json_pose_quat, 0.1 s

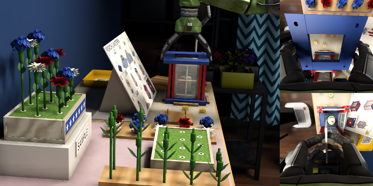R 533 -21 309, 0 -1 -100, 100 0 0, 0, tips 19 -6 145, 18 7 146, -18 7 146, -18 -6 145. L 577 252 224, 1 0 -100, 100 -1 1, 126, tips 18 83 141, 18 -83 140, -18 -83 140, -18 83 140. Base. Camera 608 1901 537, 8 -96 -26, -100 -9 3
{"right": {"position": [0.533, -0.021, 0.309], "rotation": [0.004, 0.708, 0.706, -0.005], "gripper": 0.000, "thumb": [0.019, -0.006, 0.145], "index": [0.018, 0.007, 0.146], "middle": [-0.018, 0.007, 0.146], "ring": [-0.018, -0.006, 0.145]}, "left": {"position": [0.577, 0.252, 0.224], "rotation": [0.002, 0.709, 0.705, 0.001], "gripper": 0.126, "thumb": [0.018, 0.083, 0.141], "index": [0.018, -0.083, 0.140], "middle": [-0.018, -0.083, 0.140], "ring": [-0.018, 0.083, 0.140]}, "base": [0.000, 0.000, 0.000]}

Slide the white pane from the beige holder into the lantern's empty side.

{"right": {"position": [0.514, 0.001, 0.306], "rotation": [0.000, 0.708, 0.706, -0.003], "thumb": [0.019, 0.030, 0.117], "index": [0.018, -0.041, 0.099], "middle": [-0.018, -0.042, 0.099], "ring": [-0.018, 0.041, 0.099]}, "left": {"rotation": [0.003, 0.709, 0.705, 0.002], "thumb": [0.018, 0.029, 0.148], "index": [0.019, -0.010, 0.144], "middle": [-0.018, -0.012, 0.145], "ring": [-0.018, 0.020, 0.147]}}
